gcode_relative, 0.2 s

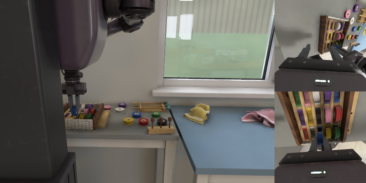R 378 65 91, 0 0 -100, -1 -100 0, 17. L 452 245 149, -1 -50 -87, -1 -87 50, 68. Camera -468 -228 411, 96 0 -27, 0 -100 1

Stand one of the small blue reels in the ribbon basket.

T1 G91 G1 X0.3 Y0.2 Z-23.5 A0.0 B0.0 C0.0 S0.4
